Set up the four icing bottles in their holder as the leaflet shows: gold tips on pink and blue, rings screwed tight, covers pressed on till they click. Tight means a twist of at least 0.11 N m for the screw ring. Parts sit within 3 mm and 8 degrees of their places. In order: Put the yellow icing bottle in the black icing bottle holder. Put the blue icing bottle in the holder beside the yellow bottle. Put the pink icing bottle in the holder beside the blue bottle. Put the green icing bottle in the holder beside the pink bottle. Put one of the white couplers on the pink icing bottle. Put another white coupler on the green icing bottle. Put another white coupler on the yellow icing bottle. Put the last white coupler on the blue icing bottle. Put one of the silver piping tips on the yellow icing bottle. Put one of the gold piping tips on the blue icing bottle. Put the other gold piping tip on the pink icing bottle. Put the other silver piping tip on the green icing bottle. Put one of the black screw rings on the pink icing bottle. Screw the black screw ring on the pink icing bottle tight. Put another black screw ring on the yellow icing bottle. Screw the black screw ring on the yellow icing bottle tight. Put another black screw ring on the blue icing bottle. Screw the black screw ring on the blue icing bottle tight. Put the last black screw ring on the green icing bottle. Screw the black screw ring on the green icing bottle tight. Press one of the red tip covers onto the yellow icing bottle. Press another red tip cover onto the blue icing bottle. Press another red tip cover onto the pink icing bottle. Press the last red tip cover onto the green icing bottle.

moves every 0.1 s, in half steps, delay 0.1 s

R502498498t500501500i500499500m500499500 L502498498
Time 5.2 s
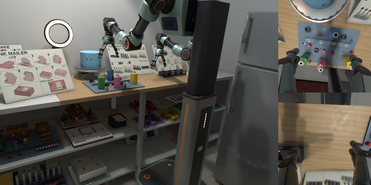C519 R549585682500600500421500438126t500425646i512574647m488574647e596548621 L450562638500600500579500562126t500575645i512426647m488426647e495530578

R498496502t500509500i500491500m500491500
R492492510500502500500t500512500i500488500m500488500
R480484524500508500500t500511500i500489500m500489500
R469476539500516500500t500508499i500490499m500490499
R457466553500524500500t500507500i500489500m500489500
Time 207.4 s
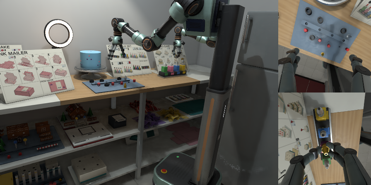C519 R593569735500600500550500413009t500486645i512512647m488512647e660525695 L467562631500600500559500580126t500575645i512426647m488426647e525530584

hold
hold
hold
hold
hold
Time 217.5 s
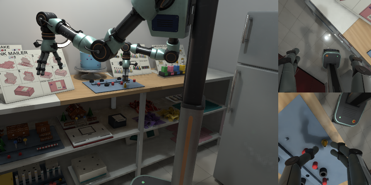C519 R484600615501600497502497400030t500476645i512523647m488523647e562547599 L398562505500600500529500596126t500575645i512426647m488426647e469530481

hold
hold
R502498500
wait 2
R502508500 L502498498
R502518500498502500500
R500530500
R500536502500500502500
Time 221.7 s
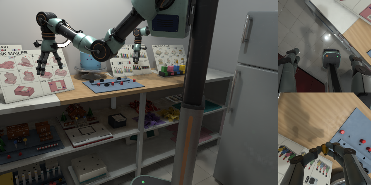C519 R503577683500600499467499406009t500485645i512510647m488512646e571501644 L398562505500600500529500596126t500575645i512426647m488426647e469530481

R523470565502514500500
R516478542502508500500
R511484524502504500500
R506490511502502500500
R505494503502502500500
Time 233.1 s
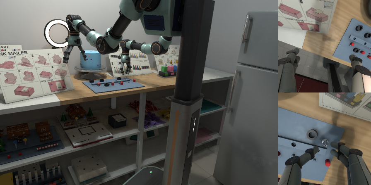C519 R480600667502600503560497580030t500476646i512523647m488523647e542539616 L406562580500600500560500580126t500575645i512426647m488426647e464530532

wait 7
R502500500
hold
hold
hold
R502508500
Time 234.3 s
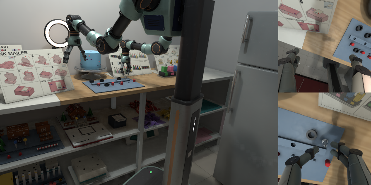C519 R480600668502600503560497580030t500476646i512523647m488523647e542539616 L406562580500600500560500580126t500575645i512426647m488426647e464530532

R504518499
R504530499
R504538497
R502532498
R502522498
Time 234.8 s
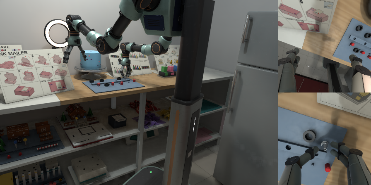C519 R481606668502600503560497580030t500476646i512523647m488523647e542539617 L406562580500600500560500580126t500575645i512426647m488426647e464530532

R502512498
R502506498
hold
hold
Rt500504500i500495500m500496500
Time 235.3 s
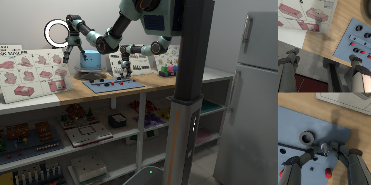C519 R481610668502600503560497580030t500476646i512523647m488523647e542539617 L406562580500600500560500580126t500575645i512426647m488426647e464530532

Rt500505500i500494500m500495500
Rt500505500i500494500m500495500
Rt500505500i500494500m500495500
R502498500502498500500t500505500i500494500m500495500
Rt500505500i500494500m500495500
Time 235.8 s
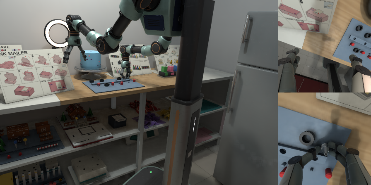C519 R481610668502600503560496580016t500483646i512515647m488516647e542539617 L406562580500600500560500580126t500575645i512426647m488426647e464530532

R502498498500500500500t500505500i500494500m500495500
R502496498t500501500i500494500m500495500
R502486498t500503499i500497499m500498499
R506474501t500506497i500495497m500496498
R520460508t500511495i500494496m500495497
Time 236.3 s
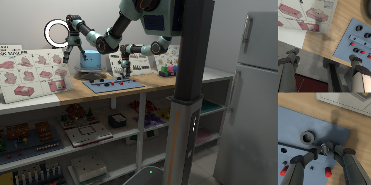C519 R481609668502600503560496580011t500484646i512511648m488513647e542539617 L406562580500600500560500580126t500575645i512426647m488426647e464530532

R538454517
R563454533500502500500i500493497m500494497
R584456547t500509497m500493498
R596456555
R602456555
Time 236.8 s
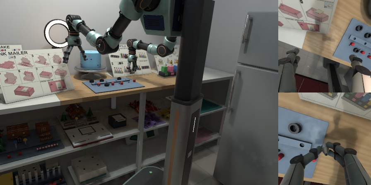C519 R496597676502600504560496580009t500486645i512512646m488513646e553542621 L406562580500600500560500580126t500575645i512426647m488426647e464530532

R602458555
R602456555
R598456554
R601456556
R600458554
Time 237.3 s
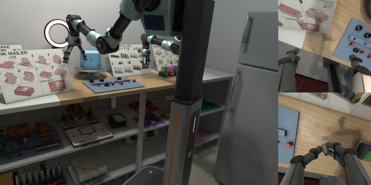C519 R526585693502600503560496580009t500486645i512512646m488513647e583534637 L406562580500600500560500580126t500575645i512426647m488426647e464530532

R604460553
R602462553
R600460554
R600458554
R595462551
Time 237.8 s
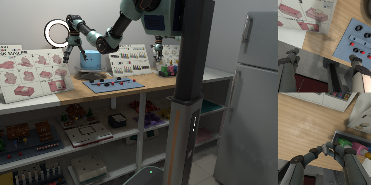C519 R550576707502600503560496580009t500486645i512512646m488513647e602519647 L406562580500600500560500580126t500575645i512426647m488426647e464530532

R579472542
R561484531
R540500519
R524510508
R508510500
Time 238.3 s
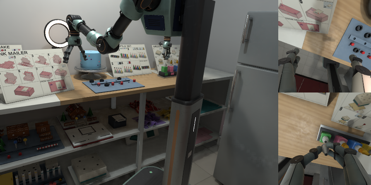C519 R567572717502600503560497580009t500486645i512512646m488513647e613504651 L406562580500600500560500580126t500575645i512426647m488426647e464530532

R504506497
hold
R501498496
hold
hold
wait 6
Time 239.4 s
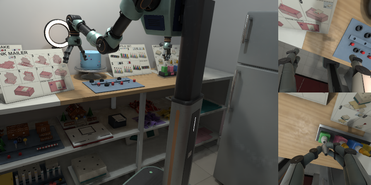C519 R568574717502600503560496580009t500486645i512512646m488513647e612505651 L406562580500600500560500580126t500575645i512426647m488426647e464530532

R501496494
hold
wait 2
R500498498
R496502499
R494506499502498498500
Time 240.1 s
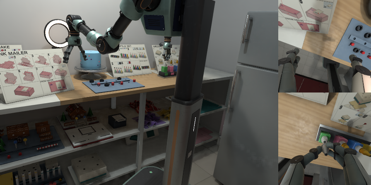C519 R568574717502600503560496580009t500486645i512512646m488513647e612505650 L406562580500600500560500580126t500575645i512426647m488426647e464530532

R494506499
R496506501502500498500
R498506498
R498508498
R500508498
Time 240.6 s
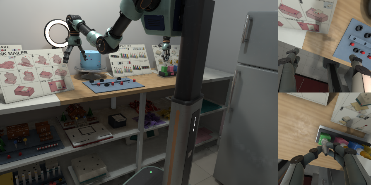C519 R566576718504600504560495580009t500486645i512512646m488513647e609509650 L406562580500600500560500580126t500575645i512426647m488426647e464530532

R499508496i500493498m500492497
R502508498
R502508498
R501508496
R499508496
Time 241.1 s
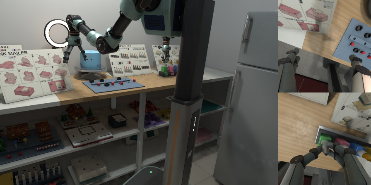C519 R566579718504600504560495580009t500486645i512512647m488513647e607512649 L406562580500600500560500580126t500575645i512426647m488426647e464530532

R499508496
R501506496
R501506496
hold
hold
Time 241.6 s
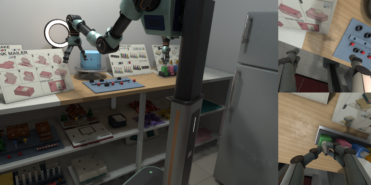C519 R566582718504600504560495580009t500486645i512512647m488513647e606513649 L406562580500600500560500580126t500575645i512426647m488426647e464530532

hold
Rt500504499i500497499m500496499
Rt500499500i500499500m500499500
Rt500499500i500502500m500502500
R502496498t500497500i500503500m500503500
R502486498t500497500i500504500m500504500
R499472496t500492500i500510500m500508500
R495454493t500486500i500516500m500514500
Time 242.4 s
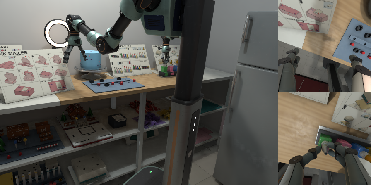C519 R566581718504600504560495580017t500482646i512515647m488516647e606513649 L406562580500600500560500580126t500575645i512426647m488426647e464530532

R486442489t500489500i500513500
R467446478500498500500t500493500
R446462466500492500500
R424484456500478498500
R406506447498462498500
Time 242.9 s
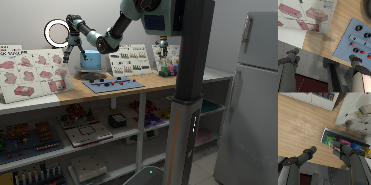C519 R554570712504600504553494584042t500470646i512529647m488529647e605512650 L406562580500600500560500580126t500575645i512426647m488426647e464530532

R401522444496448499500
R403528441496438499500
R405530443498436500500
R407530443498436500500
R407530443498434500500
